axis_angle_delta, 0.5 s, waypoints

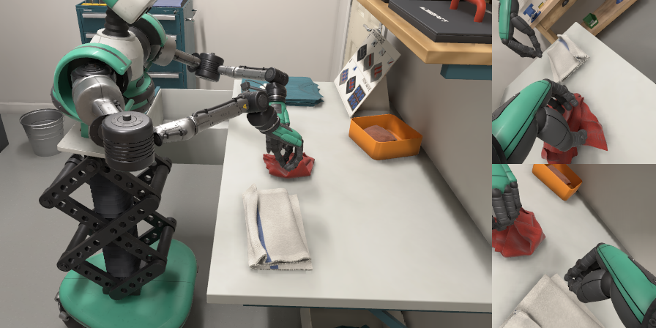R 528 -195 925, -1 1 -100, 94 33 -1, 0, tips 13 45 122, 23 51 126, 3 51 126, -13 51 121, -27 53 109. L 501 19 864, 0 -8 -100, 1 100 -8, 44, tips 15 -17 124, 21 -76 126, 4 -76 125, -12 -76 122, -28 -79 109. Base. Camera 434 -1206 1520, -1 86 -51, 100 2 2

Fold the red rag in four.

right position: 0.0 0.0 0.0; gripper: 0.0; thumb: 0.0 0.1 0.0; index: -0.1 -0.2 0.0; middle: 0.0 -0.1 -0.1; little: 0.0 0.0 0.0
left position: 0.0 0.3 -2.3; rotation: -0.36 -0.36 -0.86 5.6; gripper: 4.4; thumb: 0.0 0.0 0.0; index: 0.0 0.0 0.0; middle: 0.0 -0.1 0.0; ring: 0.0 -0.1 0.0; little: 0.0 0.0 0.0
base: 0.0 0.0 0.0
